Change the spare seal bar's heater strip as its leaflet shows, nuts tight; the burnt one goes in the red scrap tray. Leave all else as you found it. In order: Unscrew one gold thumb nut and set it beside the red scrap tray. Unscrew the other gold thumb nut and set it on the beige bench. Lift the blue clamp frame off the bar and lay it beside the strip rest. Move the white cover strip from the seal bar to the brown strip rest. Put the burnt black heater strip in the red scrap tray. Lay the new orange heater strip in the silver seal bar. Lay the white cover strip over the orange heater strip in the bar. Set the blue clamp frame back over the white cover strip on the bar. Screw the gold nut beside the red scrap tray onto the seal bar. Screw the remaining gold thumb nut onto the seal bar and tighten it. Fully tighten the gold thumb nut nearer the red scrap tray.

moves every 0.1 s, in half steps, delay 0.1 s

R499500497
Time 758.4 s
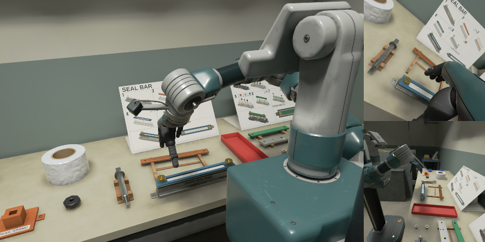C522 R487581401500600501469499595096t515488623i521606624m504606625r487607622l472604602e566529420

R499496497
R501490498e500492500
R501480498e502480501
R499470497e499470502
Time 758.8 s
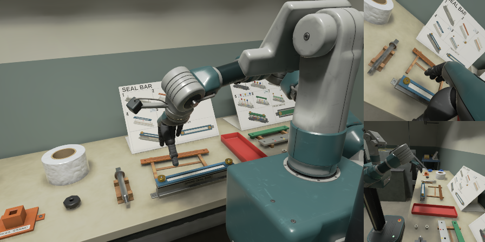C522 R487580401500600501469499595096t515488623i521606624m504606625r487607622l472604602e566529420

R499462497e499462502
R499454497e500458500
R501448498e503456499
R501448498e503456499
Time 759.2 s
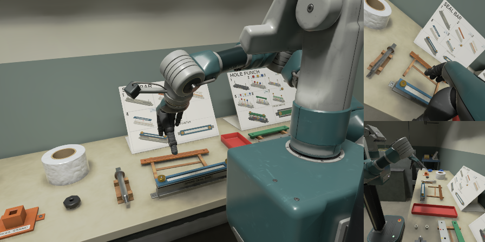C522 R487569401500600501469499595096t515488623i521606624m504606625r487607622l472604602e566518419

R499454497e500458500
R499460497e500460500
R499462497e499462502
R499460497e499460502
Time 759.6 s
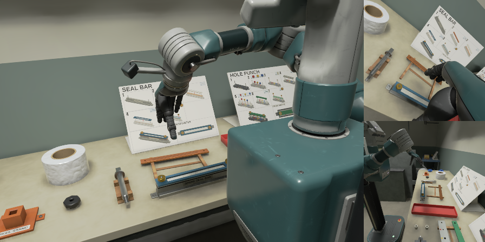C522 R487561401500600501469499595096t515488623i521606624m504606625r487607622l472604602e566511419

R499458497e500458500
R499456496e500458500
R501458496e499460502
R501456498e500458500
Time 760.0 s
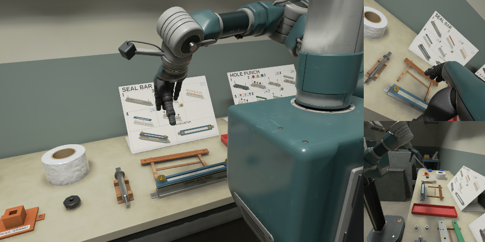C522 R487550401500600501469499595096t515488623i521606624m504606625r487607622l472604602e566499419

R498458499e500458500
R499458497e500458500
R499458496e499460502
R499458497e499460502
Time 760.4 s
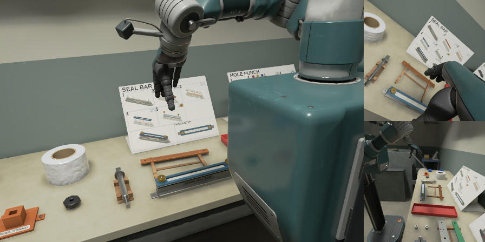C522 R487542401500600501469499595096t515488623i521606624m504606625r487607622l472604602e566492419

R499456497e500458500
R499458497e500460500
R499460497e500462500
R501462498e499462502
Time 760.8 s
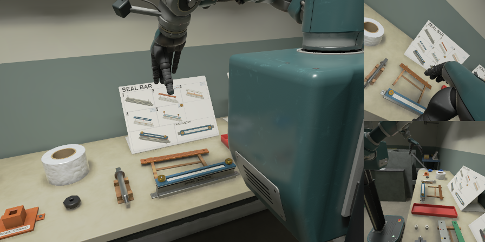C522 R487533401500600501469499595096t515488623i521606624m504606625r487607622l472604602e566483419

R501458498e500458500
R499458496e500458500
R499464496e499462502
R499474497e499468504
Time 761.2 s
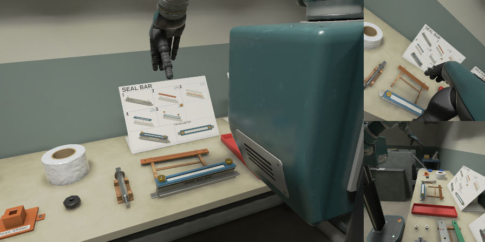C522 R487524401500600501469499595096t515488623i521606624m504606625r487607622l472604602e566474419

R499484497e499482504
hold
hold
hold
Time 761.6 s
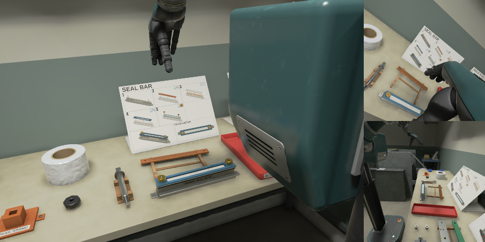C522 R487522401500600501469499595096t515488623i521606624m504606625r487607622l472604602e566470420

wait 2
Ri499500500m500491500r500498500
Ri497500500m500470494r500475500l501490505
Ri495500500m501447474r501445484l504460505
Ri495500500m502449453r502441459l507438484
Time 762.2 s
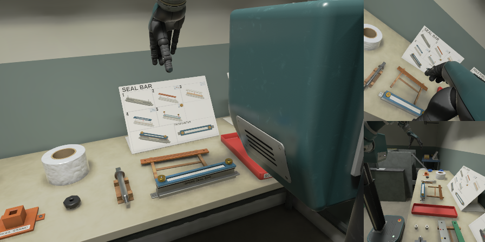C522 R487522401500600501469499595093t515488623i519606624m504585623r487591622l472599605e566470420

Rm502470457r503461446l506448457
Rr501487462l503475456
Rr501498484l500497475
Rm500499498r500500495l500500493
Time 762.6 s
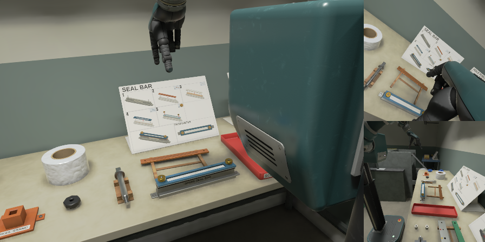C522 R487522401500600501469499595072t515488623i515605624m506544577r490540571l479538570e566470420

Rr500500498l501500498
Rl501500498
Rl501500498
R499502496497500501500l500500498
R497506490492502504500
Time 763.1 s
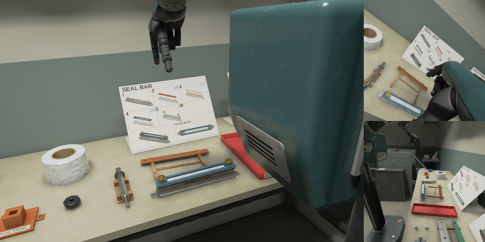C522 R487522401500600500469500595072t515488623i515605624m506543575r490540566l479538561e566470420

R495512485485504505500e504506506
R490518479479506510500l500501499e508508507
R489522472472508513500e510516512
R488524464463510514500e513522517
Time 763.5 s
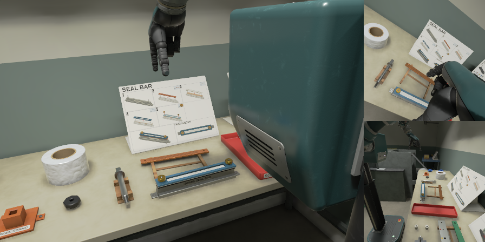C522 R485526397492599485473512595072t515488623i515605624m506543575r490540566l478539560e567472422

R487524459456516516500e515524518
R486522452447520517500e518530521
R483518447440524518500e521536523
R480510444434530518500e523540523
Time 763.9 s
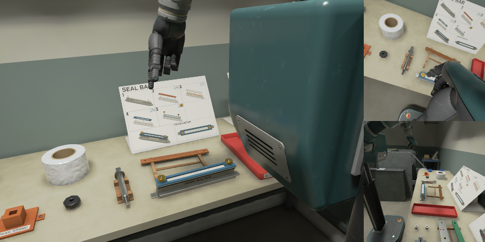C522 R482530387477587456481540590072t515488623i515605624m506543575r490540566l478539560e569476425

R481502442425534517500e525544524
R478490445418540515500e529548526
R475478452413546511500e530550524
R473468463405550508500e532556522
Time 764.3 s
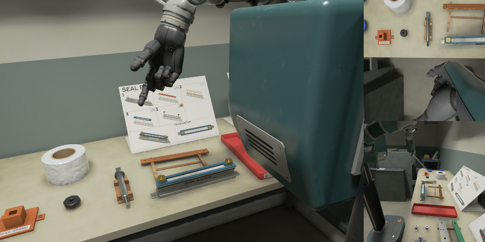C522 R476528375451547427494582557072t515488623i515605624m506543575r490540566l478539560e574485429

R472458477399554503500e535560521
R471452498394556499500e538560518
R471450521389558495500e539558514
R473454545385560490500e542564513
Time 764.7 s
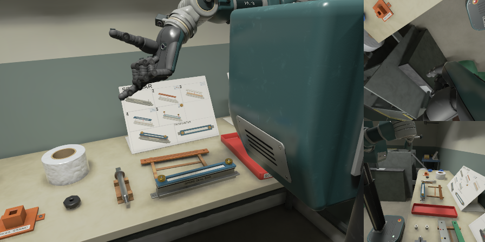C522 R468516373420491440500599485072t515488623i515605624m506543575r490540566l478539560e581496433

R477464568381560486500
R480478589378560485500
R489498607375562486500
R499520619375562486500
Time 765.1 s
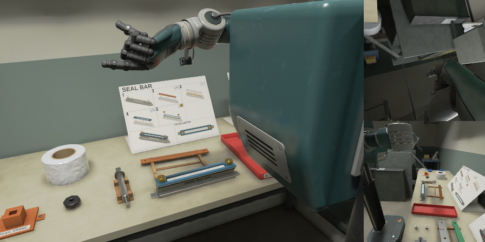C522 R464509392404471503482551416072t515488623i515605624m506543575r490540566l478539560e590508435

R511542627377560487500
R523566628381560488500e546564491
R536588622385562490500e547556489
R551604612388564493500e545552487
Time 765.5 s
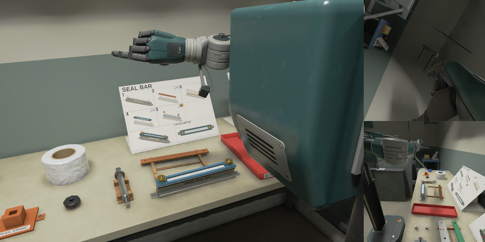C522 R469521422419509558442473423072t515488623i515605624m506543575r490540566l478539560e599521434

R564618598394564493500e542548484
R574626583402566494500e540542483
R582628568408568494500e536538483
R588626556415568494500e534532483
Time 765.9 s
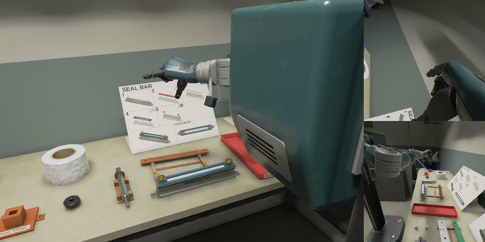C522 R486550443451561562420439496072t515488623i515605624m506543575r490540566l478539560e609531431

R593620543424568493500e532530482
R595612526433566492500e528526482
R591602512440564491500e521524484
R587590502448558490500e521522484
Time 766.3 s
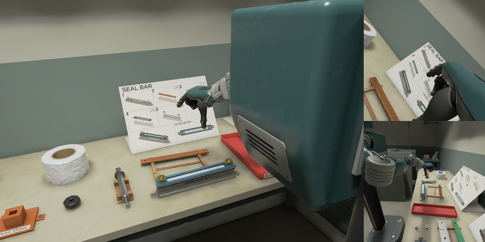C522 R508577450478590537435459564072t515488623i515605624m506543575r490540566l478539560e616538426

R581578494457552489500e520518486
R575566487464546489500e517514487
R566554484470540489500e514508490
R553540483478532490500
